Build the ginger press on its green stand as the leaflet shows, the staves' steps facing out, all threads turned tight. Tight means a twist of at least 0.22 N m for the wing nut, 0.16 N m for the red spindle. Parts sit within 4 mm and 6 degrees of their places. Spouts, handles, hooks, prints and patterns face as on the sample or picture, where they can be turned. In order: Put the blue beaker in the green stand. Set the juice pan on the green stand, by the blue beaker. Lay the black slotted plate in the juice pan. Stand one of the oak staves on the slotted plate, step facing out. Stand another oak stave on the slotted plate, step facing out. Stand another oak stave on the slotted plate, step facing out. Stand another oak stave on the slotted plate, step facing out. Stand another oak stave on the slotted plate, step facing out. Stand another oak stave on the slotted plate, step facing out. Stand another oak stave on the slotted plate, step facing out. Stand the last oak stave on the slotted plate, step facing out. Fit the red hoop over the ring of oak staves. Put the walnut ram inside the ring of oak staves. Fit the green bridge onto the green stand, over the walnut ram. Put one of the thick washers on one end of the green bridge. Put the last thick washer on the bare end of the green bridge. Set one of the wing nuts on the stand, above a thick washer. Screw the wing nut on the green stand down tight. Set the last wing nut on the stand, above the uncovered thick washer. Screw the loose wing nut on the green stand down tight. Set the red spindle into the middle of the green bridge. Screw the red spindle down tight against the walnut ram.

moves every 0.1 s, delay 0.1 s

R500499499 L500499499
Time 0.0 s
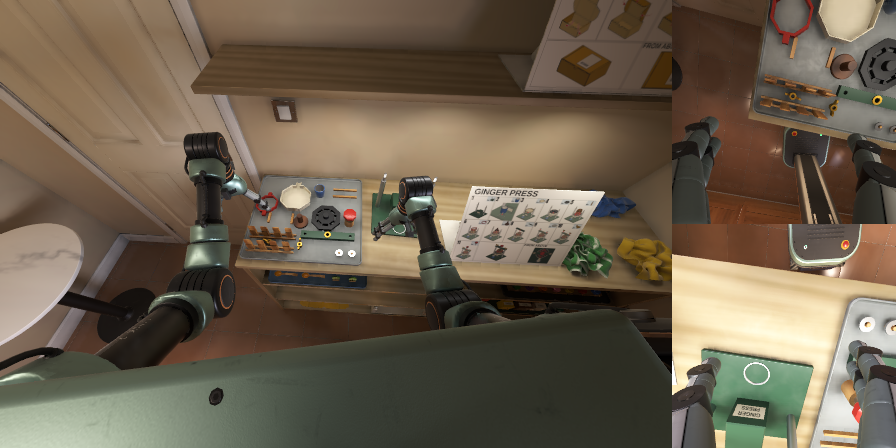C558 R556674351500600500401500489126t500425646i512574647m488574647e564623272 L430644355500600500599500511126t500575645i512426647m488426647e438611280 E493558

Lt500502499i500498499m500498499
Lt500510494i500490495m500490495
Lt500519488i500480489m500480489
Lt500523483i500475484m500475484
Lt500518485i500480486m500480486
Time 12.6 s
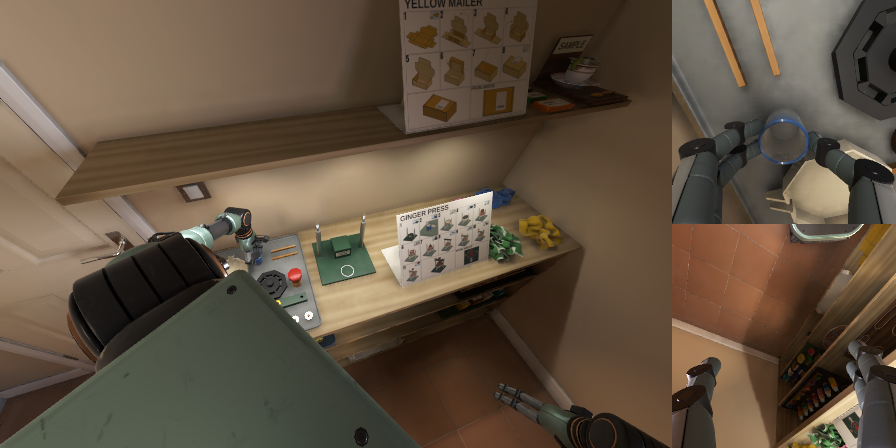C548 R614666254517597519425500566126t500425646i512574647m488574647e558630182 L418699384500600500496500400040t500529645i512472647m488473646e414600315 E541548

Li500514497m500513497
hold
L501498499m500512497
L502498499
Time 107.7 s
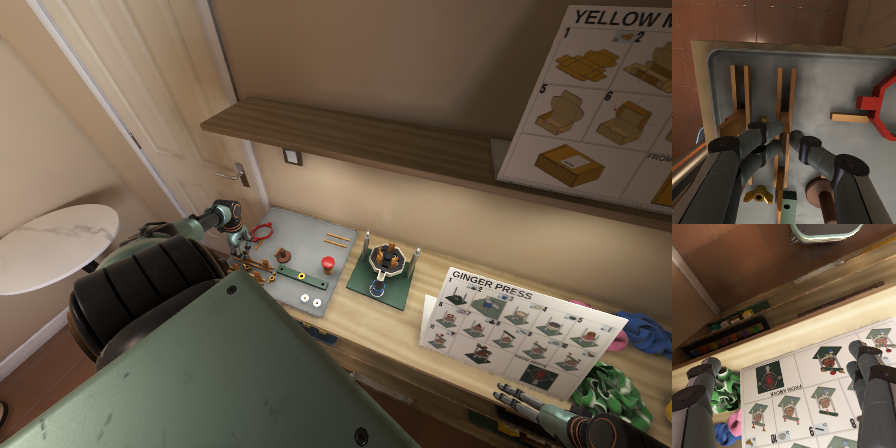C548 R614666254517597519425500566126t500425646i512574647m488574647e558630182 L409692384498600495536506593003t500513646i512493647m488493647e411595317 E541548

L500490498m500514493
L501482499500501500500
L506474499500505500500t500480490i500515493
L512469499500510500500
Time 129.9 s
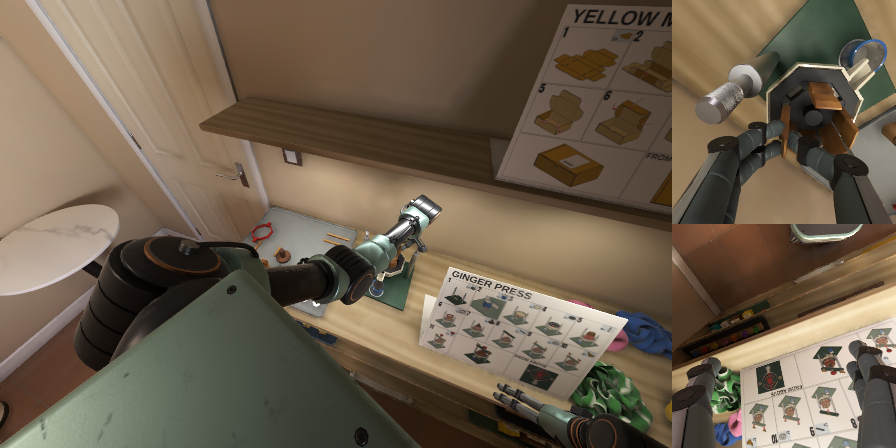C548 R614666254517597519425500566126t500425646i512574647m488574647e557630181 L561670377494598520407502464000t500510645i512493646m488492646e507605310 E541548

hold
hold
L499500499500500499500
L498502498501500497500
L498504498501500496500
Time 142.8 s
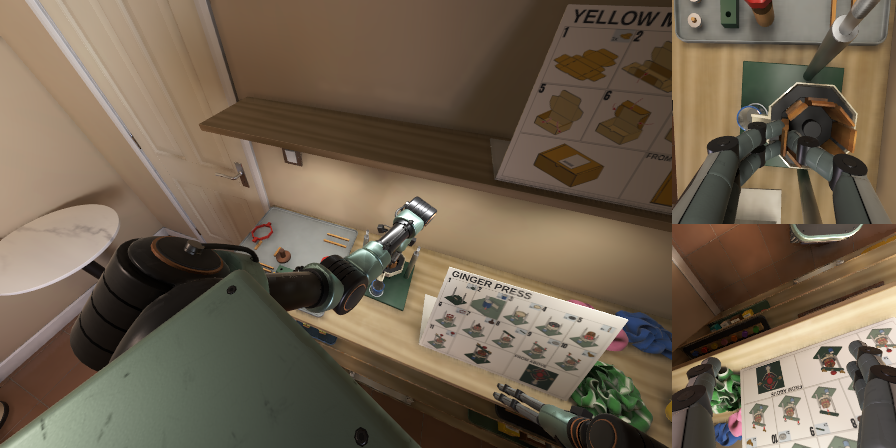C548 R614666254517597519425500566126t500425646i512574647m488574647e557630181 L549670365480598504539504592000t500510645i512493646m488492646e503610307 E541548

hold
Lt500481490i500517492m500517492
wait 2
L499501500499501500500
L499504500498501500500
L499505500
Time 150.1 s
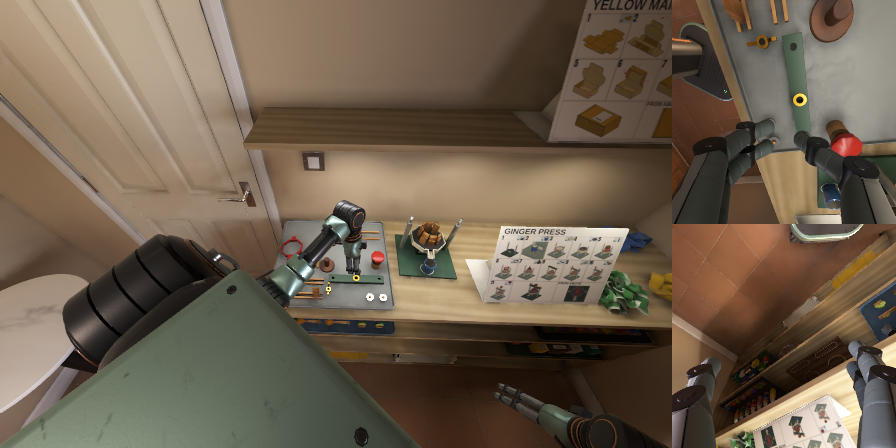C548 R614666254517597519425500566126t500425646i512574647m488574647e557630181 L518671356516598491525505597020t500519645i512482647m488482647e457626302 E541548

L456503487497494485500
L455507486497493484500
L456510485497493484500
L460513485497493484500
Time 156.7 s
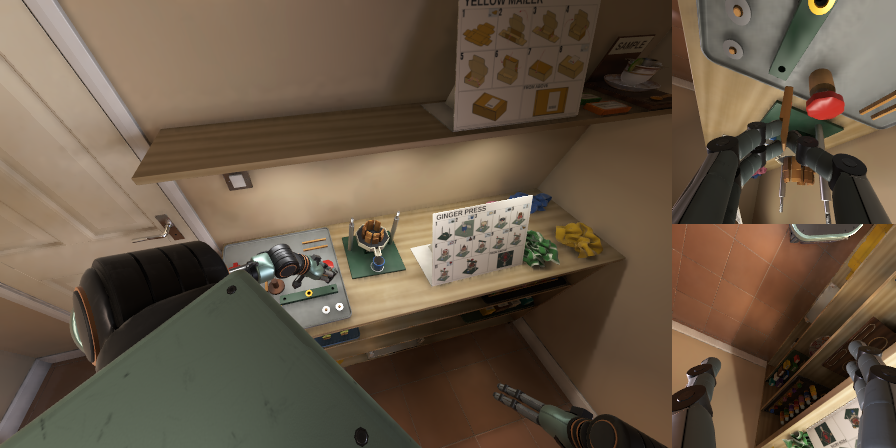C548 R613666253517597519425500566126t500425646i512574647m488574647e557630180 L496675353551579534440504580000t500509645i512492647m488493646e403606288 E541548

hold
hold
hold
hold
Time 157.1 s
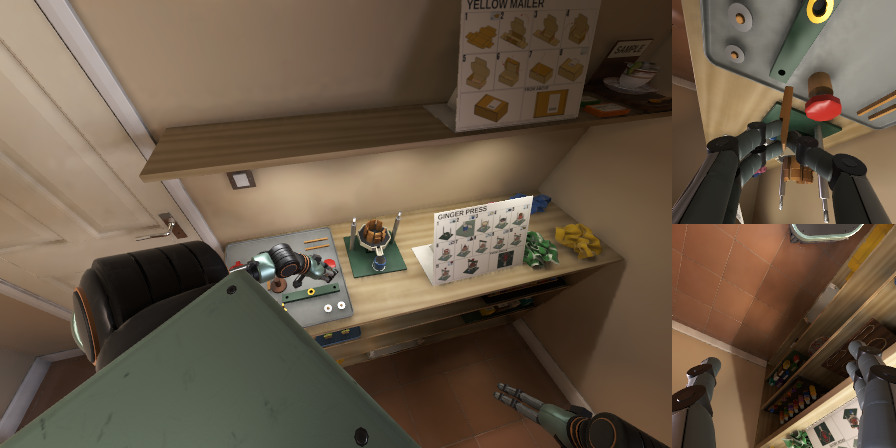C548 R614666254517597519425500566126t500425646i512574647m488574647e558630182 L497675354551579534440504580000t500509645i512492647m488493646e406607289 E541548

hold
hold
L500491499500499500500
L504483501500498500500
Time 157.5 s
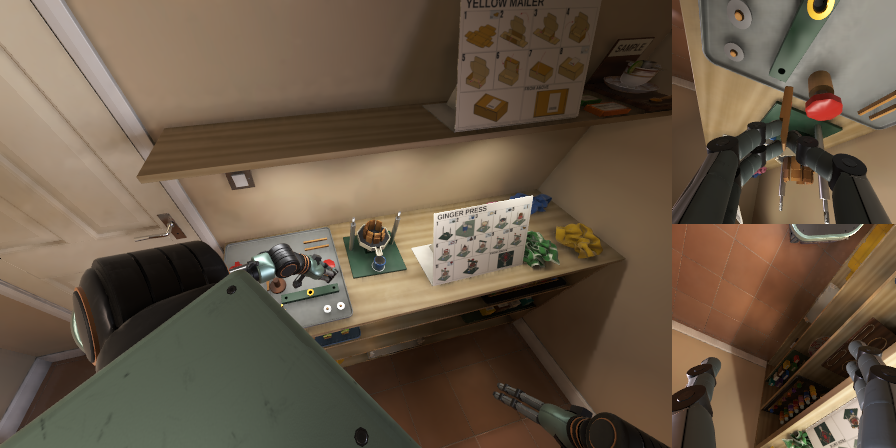C548 R614666254517597519425500566126t500425646i512574647m488574647e558630182 L497675354551579534440504580000t500509645i512492647m488493646e405607289 E541548

L511476503500493500500
L518472506500488500500
L526471511501484500500
L530474515501482500500
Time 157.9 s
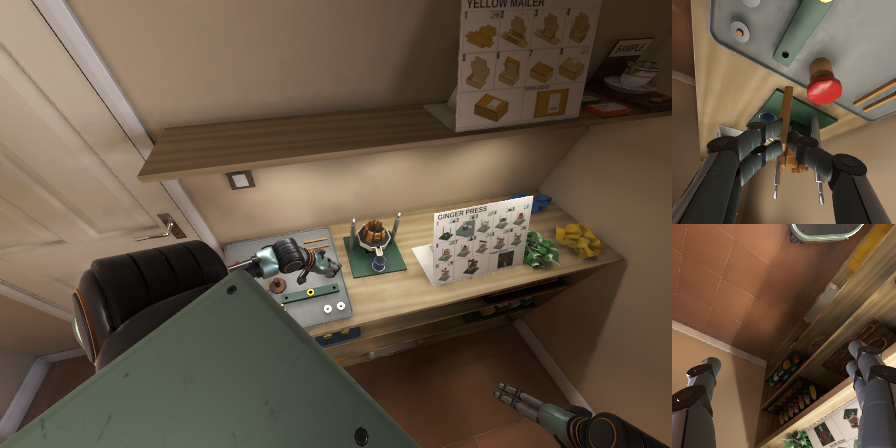C548 R614666254517597519425500566126t500425646i512574647m488574647e558630182 L501667355548579538433505574000t500509645i512492647m488493646e407608291 E541548

L535479521501480500500
L537483526500480500500
L541486531500480500500
L541489534500481501500
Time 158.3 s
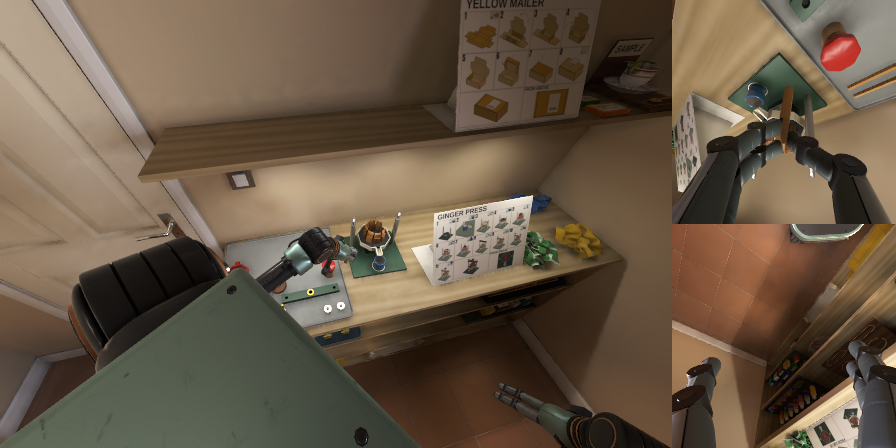C548 R614666254517597519425500566126t500425646i512574647m488574647e558630182 L514658365536579550416504553000t500509645i512492647m488493646e434626285 E541548

L540490536500481501500
L540490537501480500500
L538491538501480500500
L535492537501480500500
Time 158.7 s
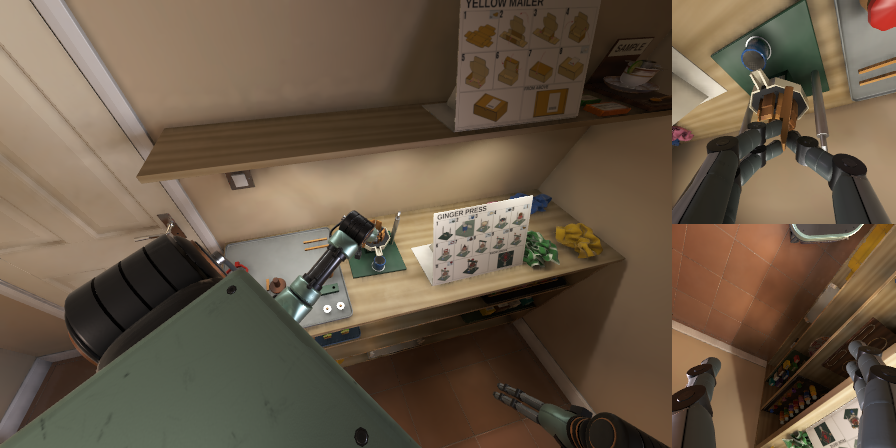C548 R614666254517597519425500566126t500425646i512574647m488574647e557630182 L531654380520579558404504528000t500509645i512492647m488493646e467630289 E541548

L533493537501480500500
L530495536501481500500
L525499532500484500500
L520503528500486500500
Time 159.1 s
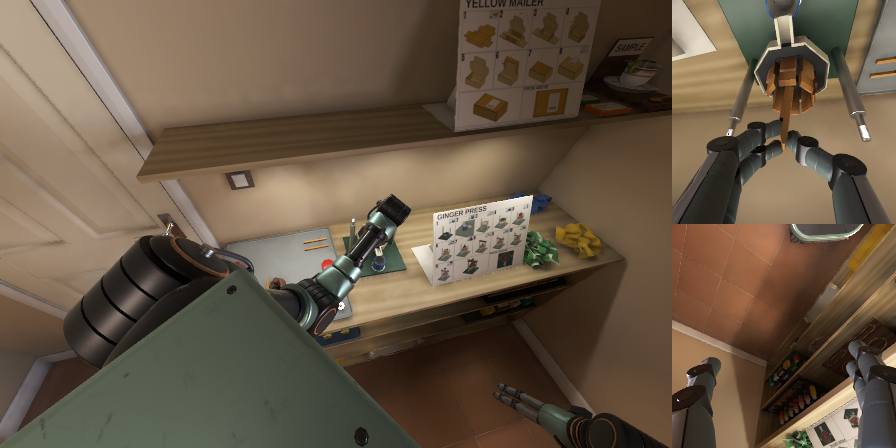C548 R614666254517597519425500566126t500425646i512574647m488574647e557630182 L544652395503579562400503501000t500509645i512492647m488493646e490620301 E541548

L512509518500490500500
L505514508500495500500
L501518502
L499521500
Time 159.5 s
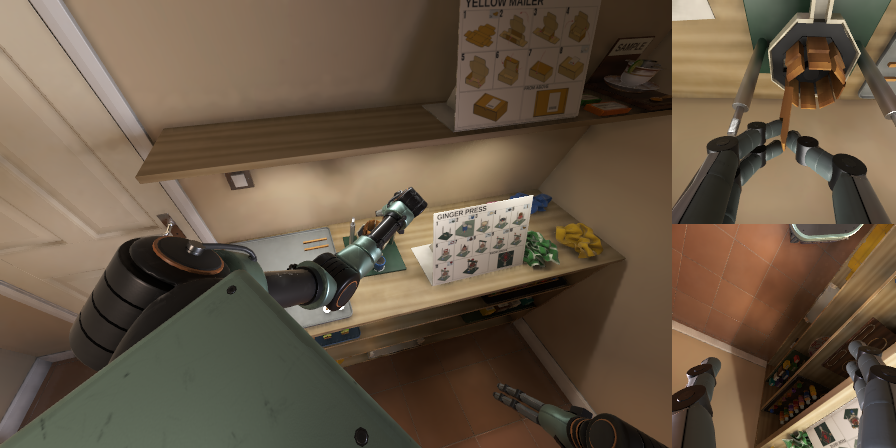C548 R614666254517597519425500566126t500425646i512574647m488574647e557630181 L550655403493579561401503486000t500509645i512492647m488493646e499611309 E541548

L498522499
L499522499
L499519499
L499516499
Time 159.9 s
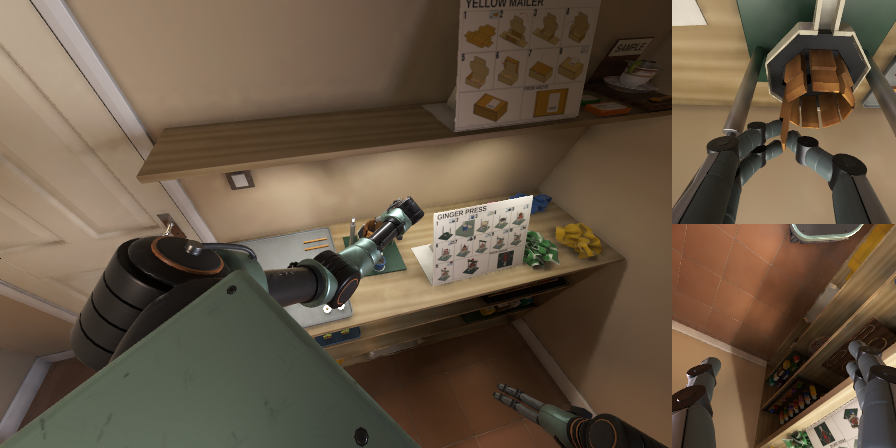C548 R614666254517597519425500566126t500425646i512574647m488574647e557630182 L551664404493579561401503486000t500509645i512492647m488493646e500610310 E541548

L499508499
hold
L499499499
hold
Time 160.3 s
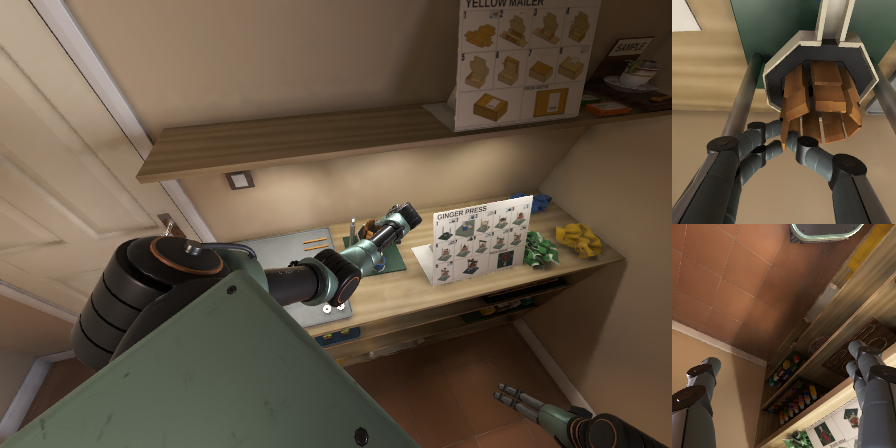C548 R614666254517597519425500566126t500425646i512574647m488574647e557630181 L551669404494579561401503486000t500509645i512492647m488493646e500610311 E541548

L499500499500500499500
L499500500501500498500
L498501500501500496500
L498502499501500495500
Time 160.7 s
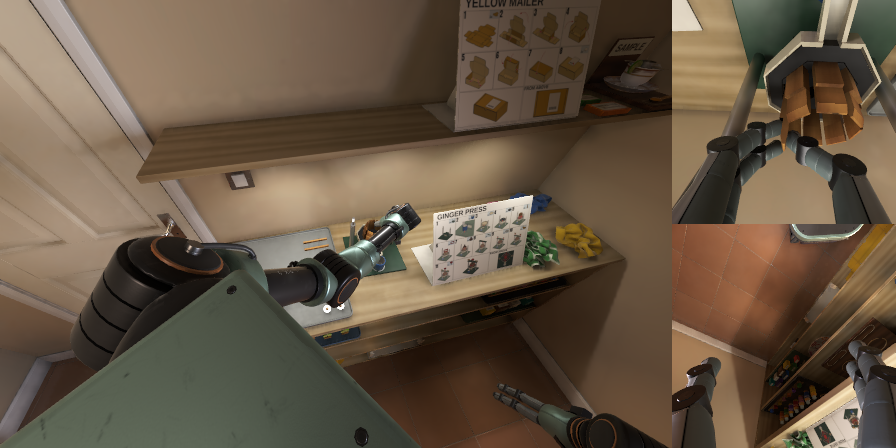C548 R614666254517597519425500566126t500425646i512574647m488574647e557630181 L551669404495579562401505486000t500509645i512492647m488493646e500610311 E541548

L498502499501500495500
L498504499
L498504500
L499505499
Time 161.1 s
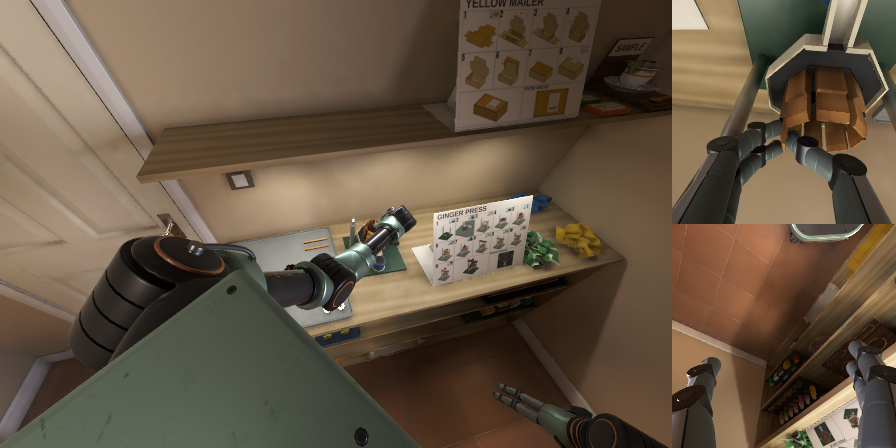C548 R614666254517597519425500566126t500425646i512574647m488574647e557630182 L551671404499578562402510486000t500509645i512492647m488493646e497612310 E541548

L499507499
L499509498
L499499499500500500500
L499499498499500500500
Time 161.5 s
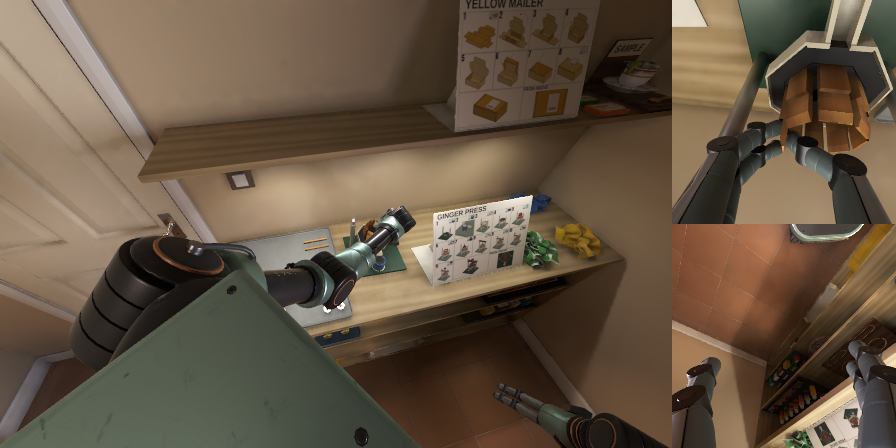C548 R614666254517597519425500566126t500425646i512574647m488574647e558630182 L551671405500577563402511486000t500509645i512492646m488492646e498612311 E541548

hold
hold
hold
hold
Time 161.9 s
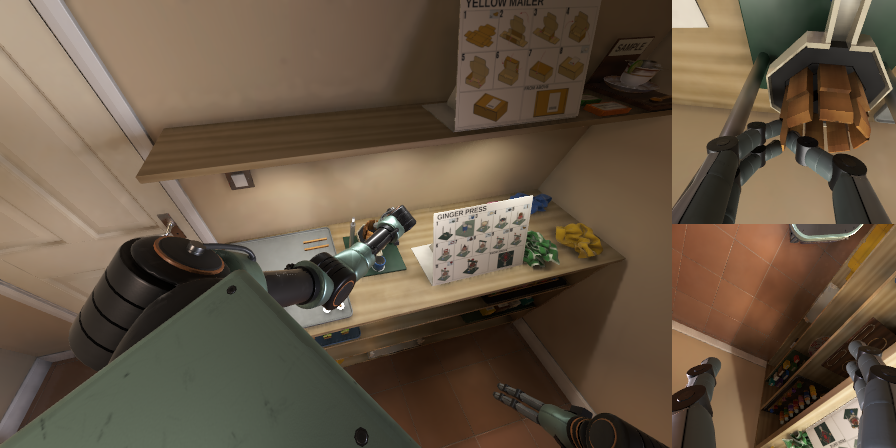C548 R614666254517597519425500566126t500425646i512574647m488574647e557630182 L551671404500578563402511486000t500509645i512492647m488492646e497612310 E541548

L499496497
L499493498
L499493499
hold
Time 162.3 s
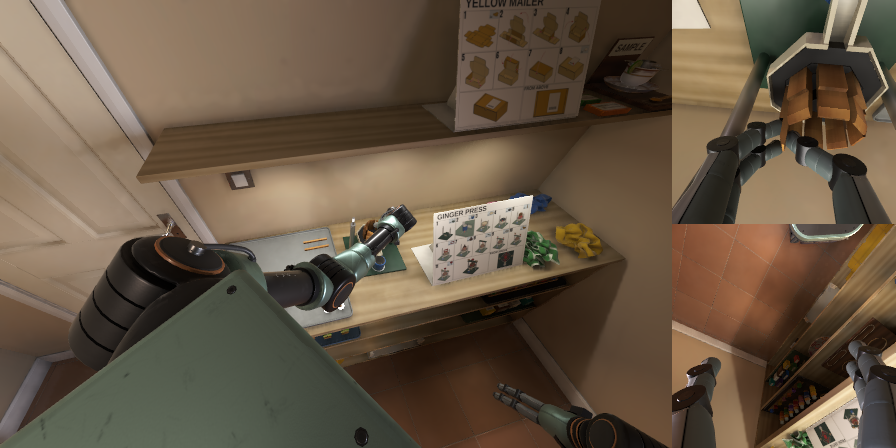C548 R614666254517597519425500566126t500425646i512574647m488574647e557630182 L551670404500578563402511486000t500509645i512492647m488492646e497613309 E541548

hold
hold
hold
hold
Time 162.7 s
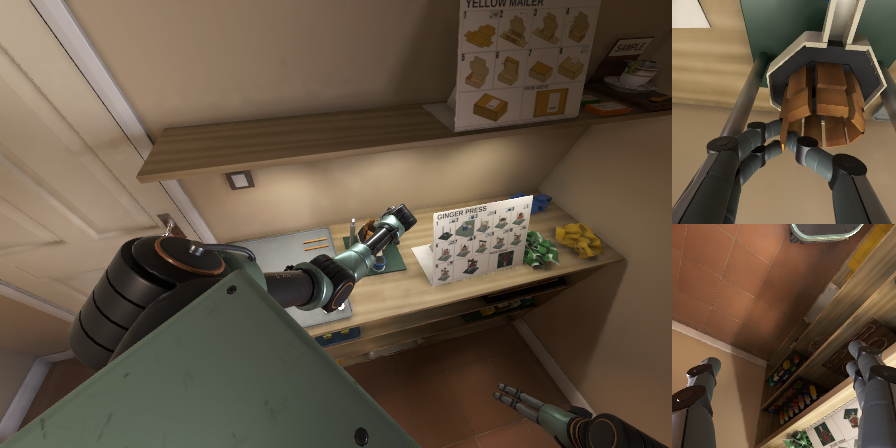C548 R614666254517597519425500566126t500425646i512574647m488574647e557630182 L551669404500578563402511486000t500509645i512492647m488493646e497613309 E541548

L499499500
L499498500
L499498500
hold
hold
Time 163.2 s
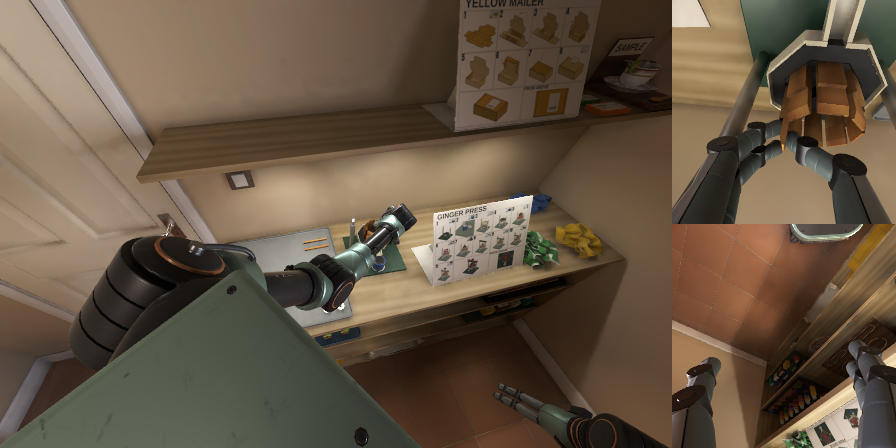C548 R614666254517597519425500566126t500425646i512574647m488574647e557630182 L551669404499578563402511486000t500509645i512492647m488492646e497613309 E541548

L499500499500501500500
L498502499500501499500
L498504499500501498500
L499505499
L499505499
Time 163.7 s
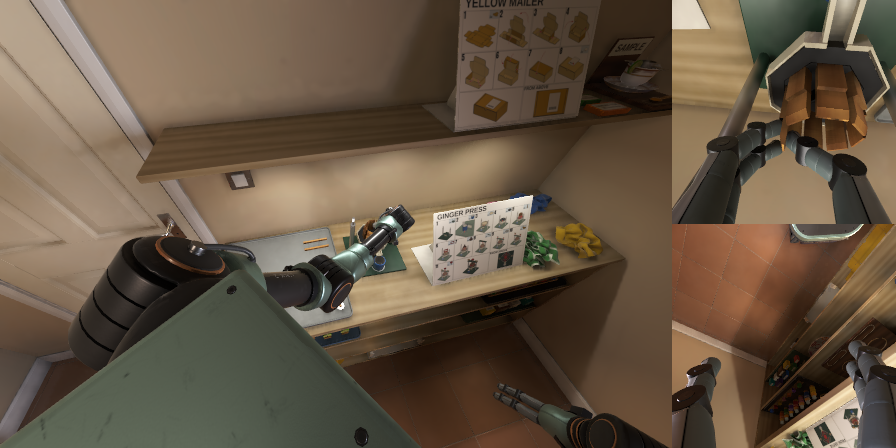C548 R614666254517597519425500566126t500425646i512574647m488574647e557630182 L550671404501578563402512487000t500509645i512492647m488492646e496613309 E541548

L499505499
L499507498t500482491m500517492
L499509498
L499499500500500500500
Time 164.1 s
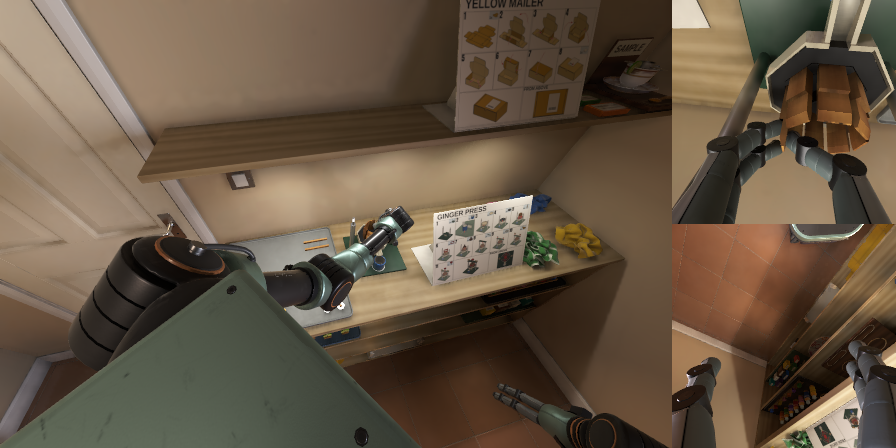C548 R614666254517597519425500566126t500425646i512574647m488574647e558630182 L551671405502577563402513487000t500509645i512492646m488492646e497613310 E541548

L499499498499500500500
hold
hold
hold
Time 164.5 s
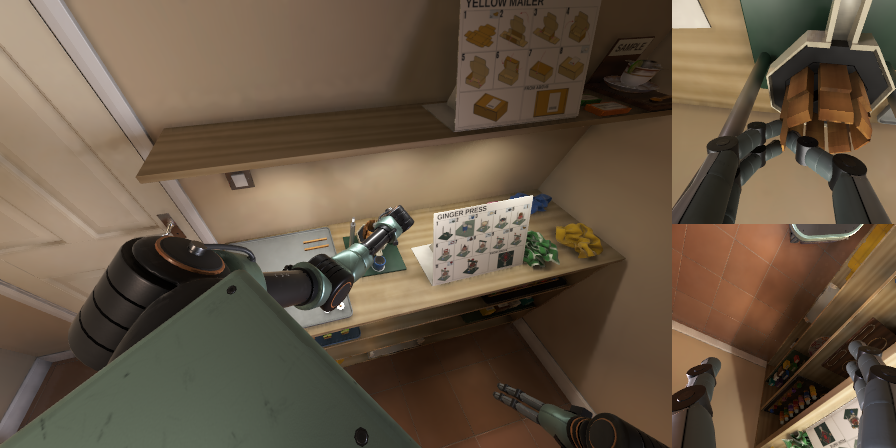C548 R614666254517597519425500566126t500425646i512574647m488574647e557630182 L551671404502578563402513487000t500509645i512492647m488493646e496613309 E541548

hold
L499496497
L499493498
hold
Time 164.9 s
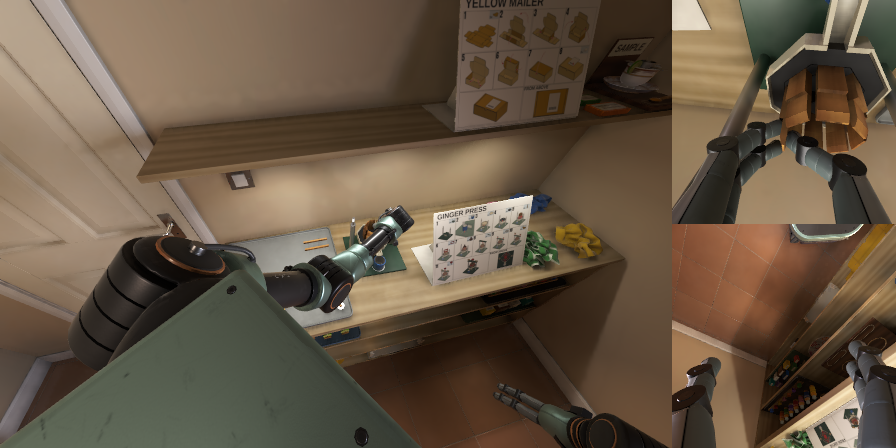C548 R614666254517597519425500566126t500425646i512574647m488574647e557630182 L551670404502578563402512487000t500509645i512492647m488493646e496613309 E541548

hold
hold
L499498499500500500500
hold
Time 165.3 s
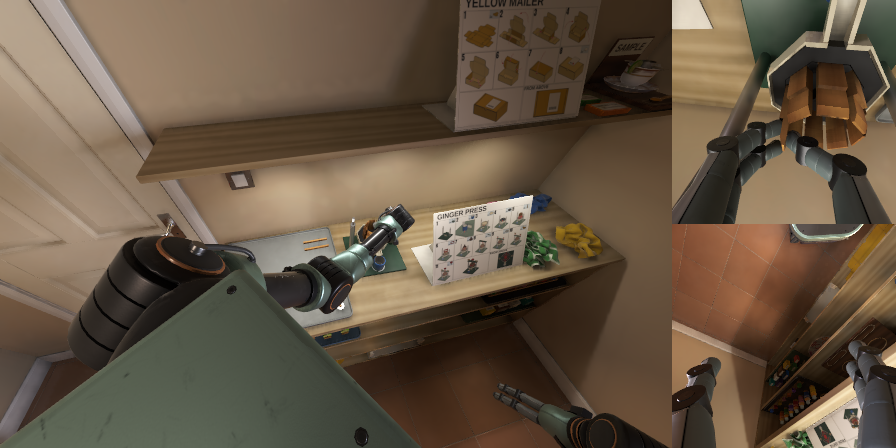C548 R614666254517597519425500566126t500425646i512574647m488574647e557630182 L551670404502578563402512487000t500509645i512492647m488493646e496614309 E541548

L499500499
L499503499500500501500
L499505499
L500505499
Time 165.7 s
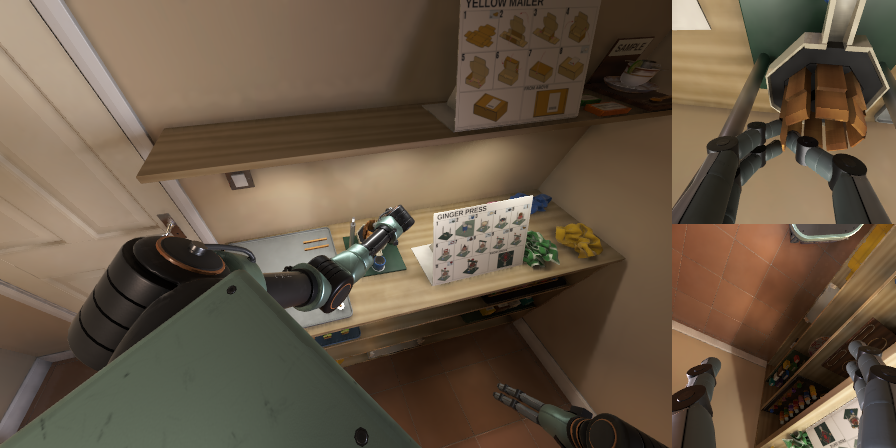C548 R614666254517597519425500566126t500425646i512574647m488574647e557630182 L550671404501578563401511487000t500509645i512492647m488493646e496613309 E541548

L499505499
L499507498499500500500
L498510498
L499499500500500500500
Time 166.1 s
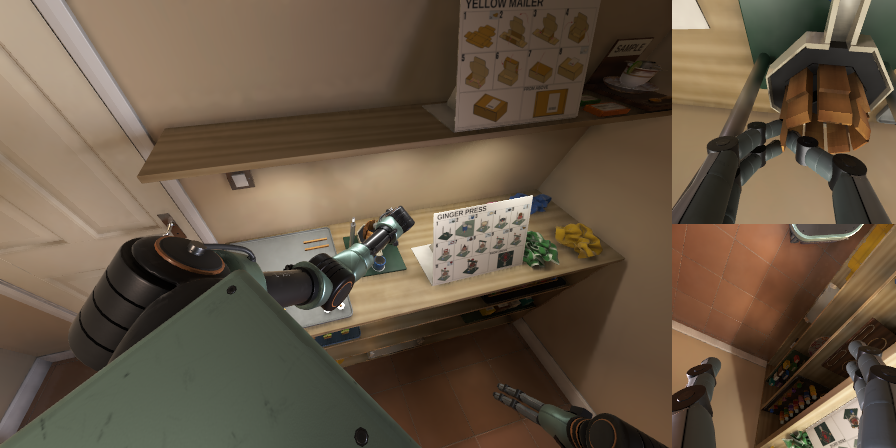C548 R614666254517597519425500566126t500425646i512574647m488574647e558630182 L551671405501578563402512487000t500509645i512492647m488493646e497613310 E541548

L499499498499500500500
hold
hold
hold
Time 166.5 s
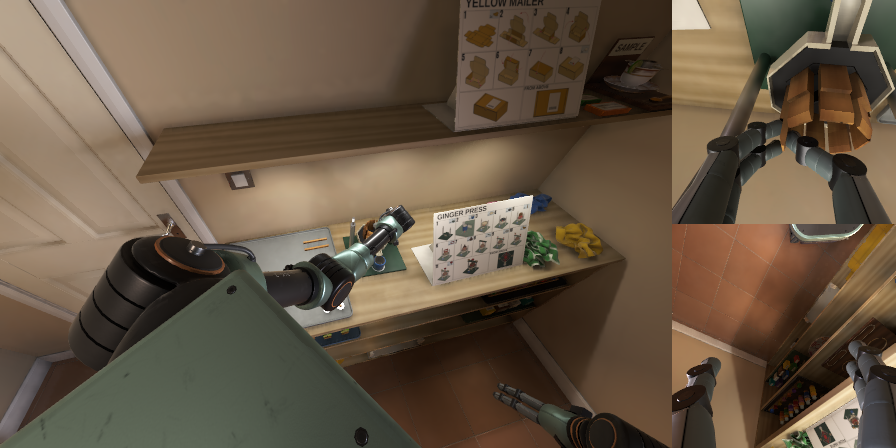C548 R614666254517597519425500566126t500425646i512574647m488574647e557630182 L551671404501578563402512487000t500509645i512492647m488493646e497613309 E541548

hold
L498498497501500500500
L498497498503500500500
L499497499506500499500
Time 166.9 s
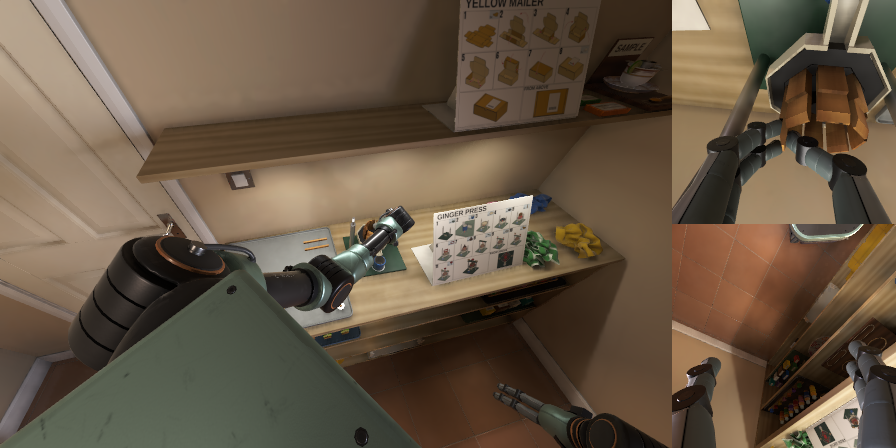C548 R614666254517597519425500566126t500425646i512574647m488574647e557630182 L551671404501577563401512488000t500509645i512492647m488493646e496613309 E541548

L499497499508500499500
L499498498507500499500
L499498499505500499500
L499498500503500500500
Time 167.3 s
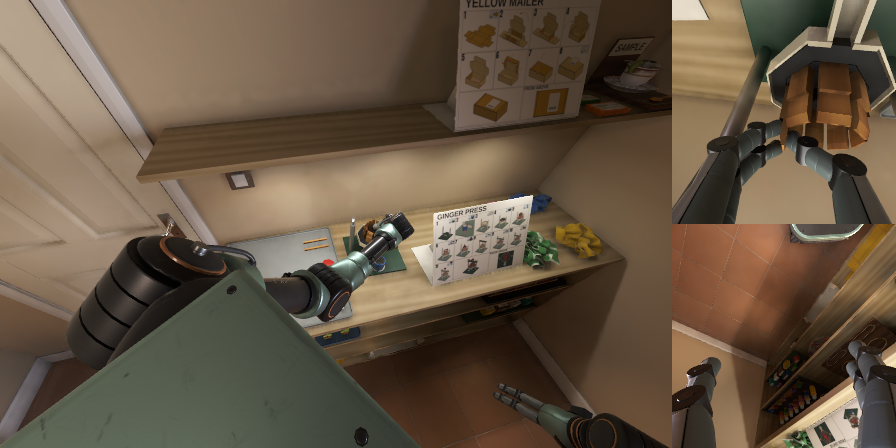C548 R614666254517597519425500566126t500425646i512574647m488574647e557630182 L551670404502571570402514489000t500509645i512492647m488493646e495616306 E541548

hold
hold
hold
L499501499
L499503499499500500500
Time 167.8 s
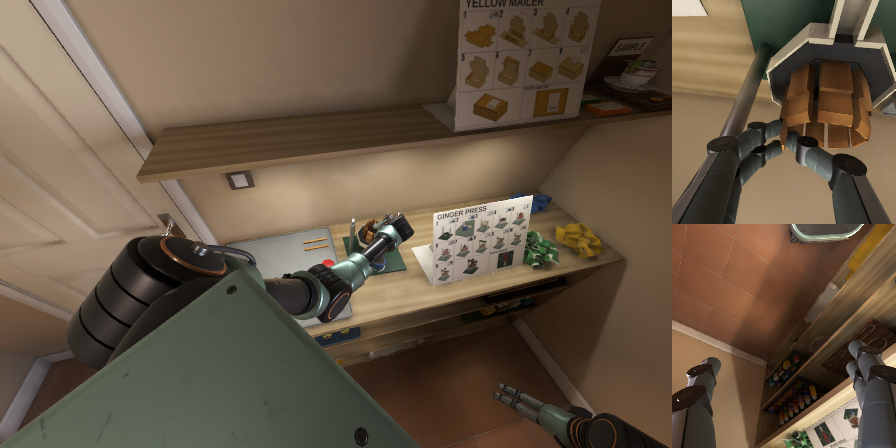C548 R614666254517597519425500566126t500425646i512574647m488574647e557630181 L551670404502570571402514489000t500509645i512492647m488493646e495616305 E541548

L499504499
L499504500
L499505499
L499505499
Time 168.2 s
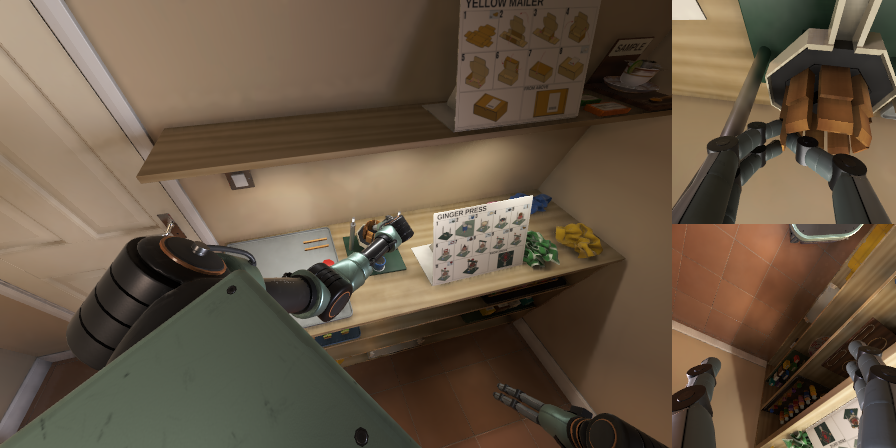C548 R614666254517597519425500566126t500425646i512574647m488574647e557630182 L551672404502571571402514489000t500509645i512492647m488493646e495616306 E541548

L499504499
L499504500
L499502500
hold
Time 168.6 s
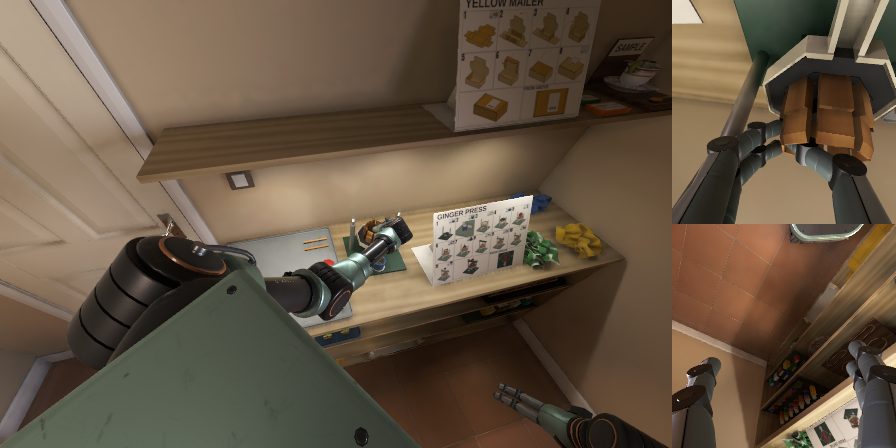C548 R614666254517597519425500566126t500425646i512574647m488574647e557630182 L551674404502571571402514489000t500509645i512492647m488493646e496615306 E541548

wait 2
Lt500491496i500509497m500509496
Lt500501500i500501500m500501500
Lt500502500i500499500m500499500
Lt500502500i500497500m500497500
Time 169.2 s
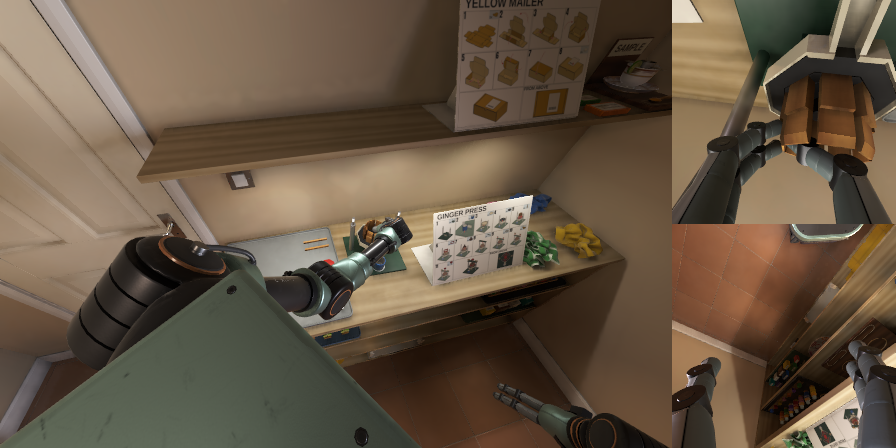C548 R614666254517597519425500566126t500425646i512574647m488574647e557630182 L551674404502571571402514489002t500510645i512492647m488492647e496615307 E541548

Lt500503500i500496500m500496500
Lt500504500i500494500m500494500
Lt500505500i500494499
Lt500502500i500497499
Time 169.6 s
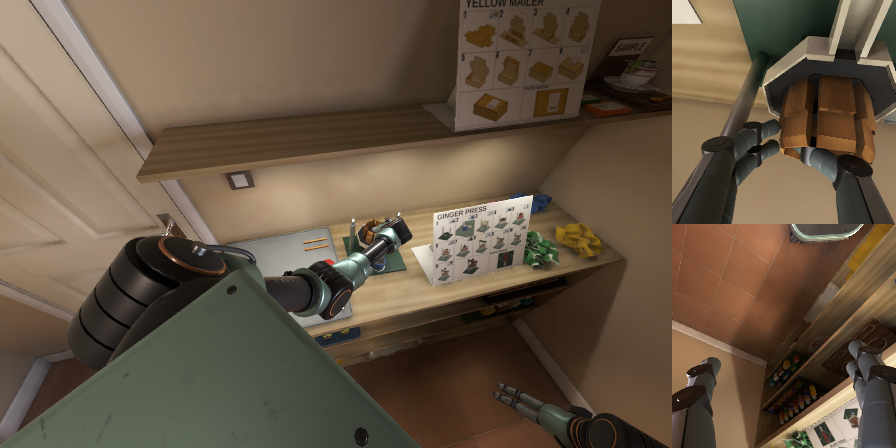C548 R614666254517597519425500566126t500425646i512574647m488574647e557630182 L551675404502571571402514489010t500514645i512487647m488487647e496615306 E541548

Lt500501500i500499500
hold
L499495499
L499488499
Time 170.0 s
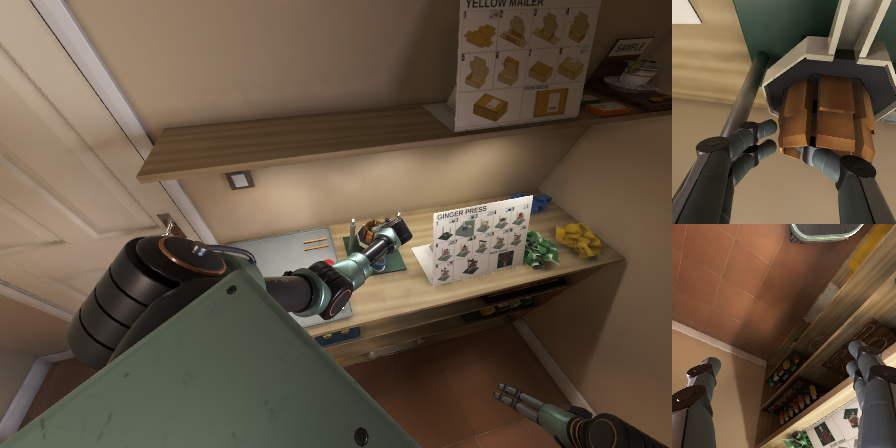C548 R614666254517597519425500566126t500425646i512574647m488574647e557630182 L551675404502571571402514489014t500516645i512485647m488485647e496615306 E541548

L499480499
L499474499
L497472497
L494474495
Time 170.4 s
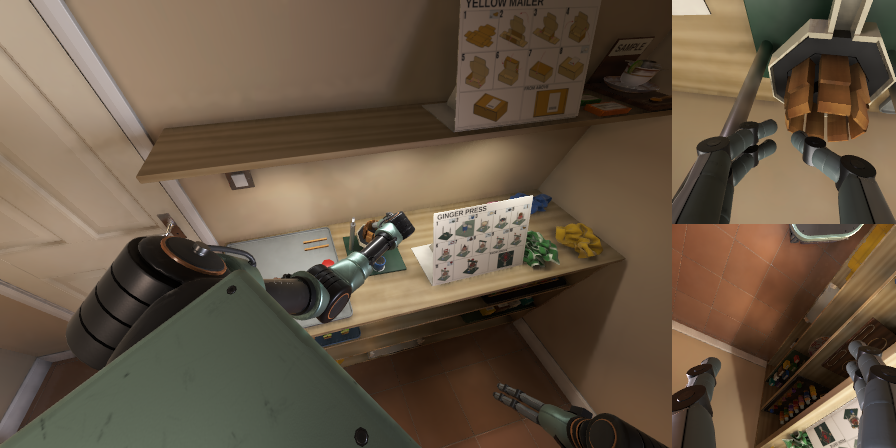C548 R614666254517597519425500566126t500425646i512574647m488574647e557630182 L551667404502571571402514489014t500516645i512485647m488485647e495616305 E541548

L490478493499499501500
L486482491498498501500
L480487488498498500500
L473492483497497500500
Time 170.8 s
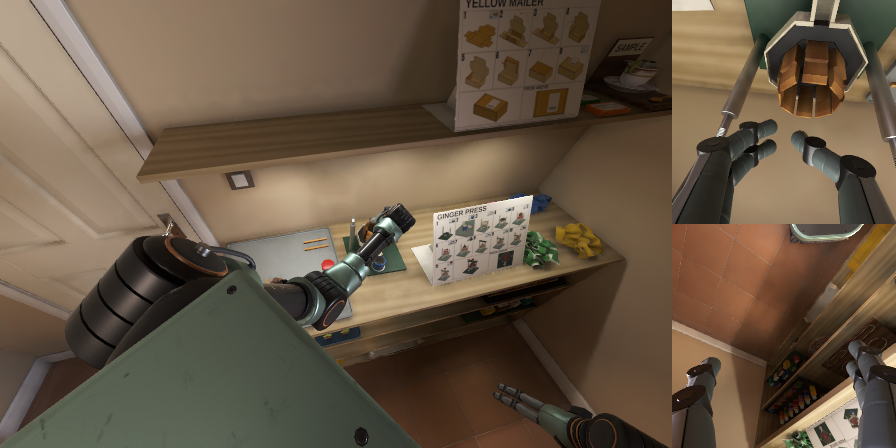C548 R614666254517597519425500566126t500425646i512574647m488574647e557630182 L546658401500572569402513487014t500516645i512485647m488485647e492619302 E541548

L465498478496496500500
L459504474495495500500
L454509473494494499500
L451511476493493499500
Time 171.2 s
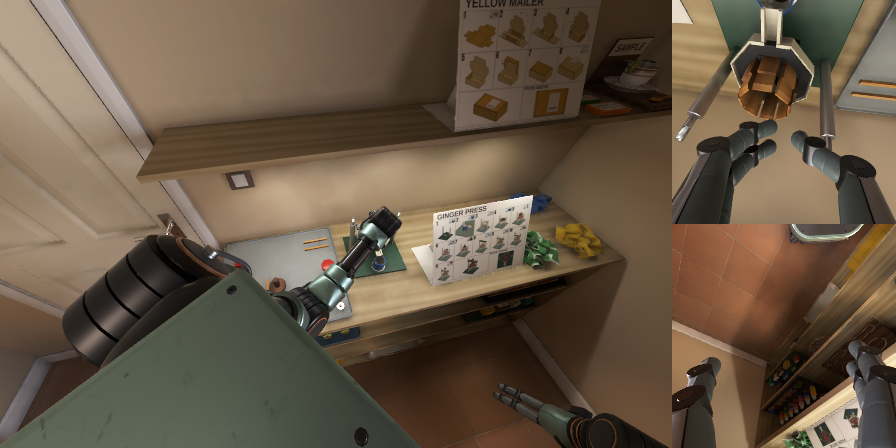C548 R614666254517597519425500566126t500425646i512574647m488574647e557630182 L532659391497576565403512481014t500516645i512485647m488485647e483625295 E541548

L449513480492493499500t500508501i500492500m500492500
L448513483491492499500t500517501i500483500m500483500
L448513485490491499500t500524500i500476500m500476500
L448513487490491498500t500527500i500472500m500472500
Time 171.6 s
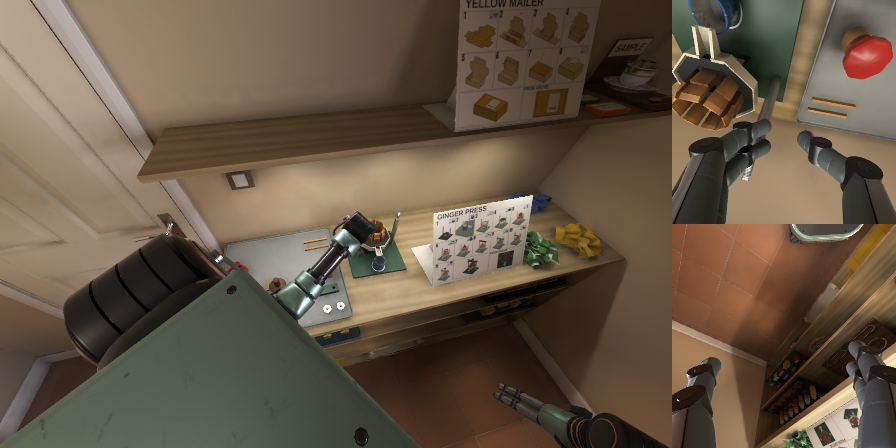C548 R614666254517597519425500566126t500425646i512574647m488574647e558630182 L511664383492583555405511469034t500526646i512476647m488475647e465629292 E541548

L447514488490491498500t500528499i500471499m500472499
L446514489489490497500t500521499i500478499m500478499
L447514491489490497500
L446514492489490496500
